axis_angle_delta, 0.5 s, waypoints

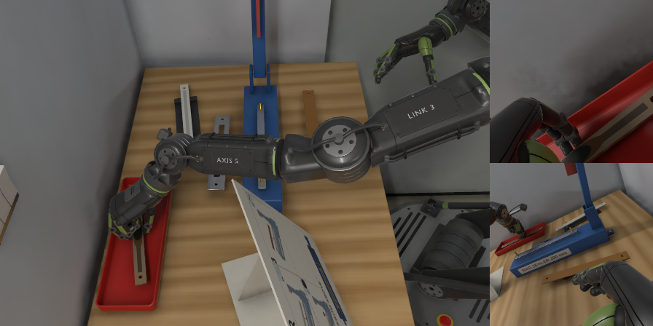R 276 78 132, -34 81 -47, 94 34 -10, 96, tips 15 -12 123, 21 106 124, 4 106 125, -13 107 122, -28 104 102. L 539 698 24, -11 18 -98, -63 -77 -7, 17, tips 15 -29 124, 24 -61 126, 7 -62 125, -10 -42 56, -22 -42 51. Base. Camera 25 915 839, 42 -47 -78, -78 -63 -5

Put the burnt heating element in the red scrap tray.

right position: 0.0 0.0 0.0; rotation: 0.21 -0.98 0.02 0.1; thumb: 0.0 0.0 0.0
left position: 0.1 0.0 -0.1; rotation: 0.79 -0.62 0.02 0.1; gripper: 1.6; thumb: 0.0 0.1 0.0; index: 0.0 -0.1 0.0; middle: 0.0 -0.1 0.0; ring: 0.0 0.0 0.0; little: 0.1 0.1 0.1
base: 0.0 0.0 0.0
